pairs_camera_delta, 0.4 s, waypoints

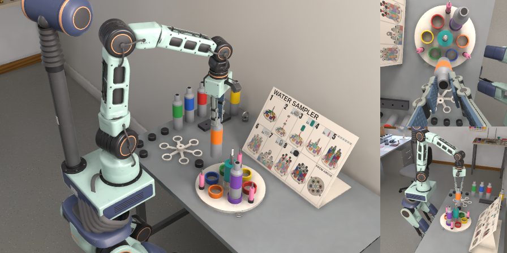R 97 -29 1693, 0 80 60, -50 52 -69, 24. Base. Camera 1264, 0 -81 -59

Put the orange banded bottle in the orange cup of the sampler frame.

position x=-1 y=+38 z=-81 rotation rx=-0.5 ry=-0.4 rz=-0.3 grip=-23 | base forward=+0 left=+0 turn_left=+0.0
